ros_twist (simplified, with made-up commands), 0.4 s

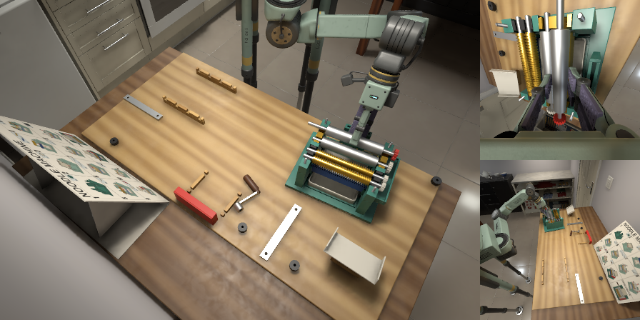R 673 203 151, 37 -15 -92, -85 35 -40, 27. Base. Camera 1196 -11 795, -54 -9 -83, -12 99 -3

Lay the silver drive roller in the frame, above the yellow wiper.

twist: {linear: {x: -0.002, y: 0.001, z: -0.011}, angular: {x: -0.09, y: -0.23, z: 0.00}}
gripper: {position: 0.000}
cmd_vel: {linear: {x: 0.000, y: 0.000}, angular: {z: 0.000}}
